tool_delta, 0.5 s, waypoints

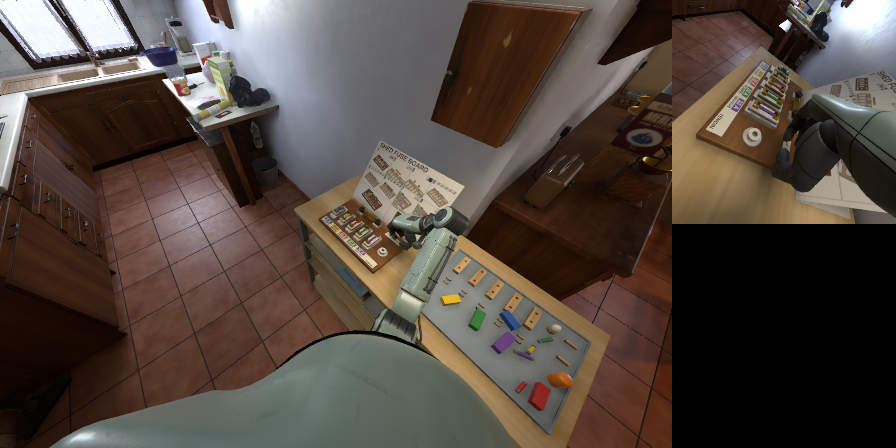R 241 704 511, 0 100 1, -52 -1 85, 5, tips 22 39 128, 24 74 130, 8 52 89, -13 48 80. Base. Camera 1614, 0 76 65, 100 0 0

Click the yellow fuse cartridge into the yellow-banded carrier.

R446305512502501507499t500500500i500500500m500500500r500500500 B500500500
